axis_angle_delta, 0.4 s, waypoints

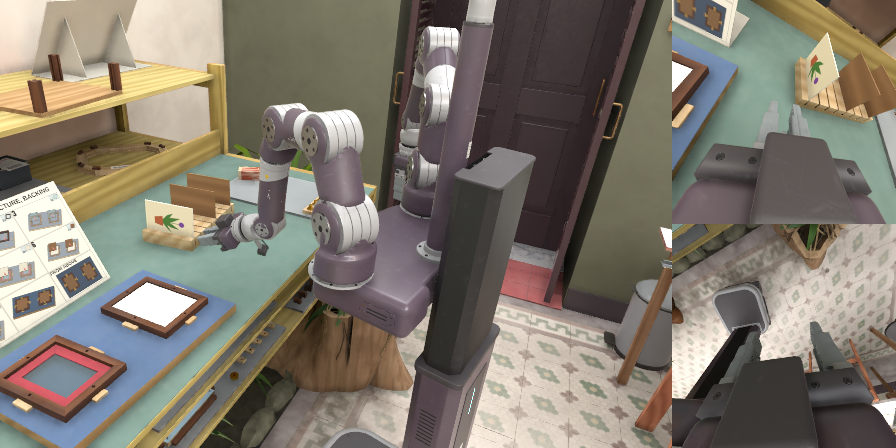R 224 -403 172, 0 -1 -100, -1 -100 1, 71. L 536 115 112, 88 12 -45, 26 -93 25, 19. Base. Camera -389 905 786, 49 -74 -46, -82 -57 6

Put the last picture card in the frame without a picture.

right position: 0.0 0.0 0.0; rotation: 1.00 0.06 0.01 0.1
left position: 9.0 -7.9 -1.3; rotation: 0.86 0.45 0.22 16.1
base: 0.0 0.0 0.0
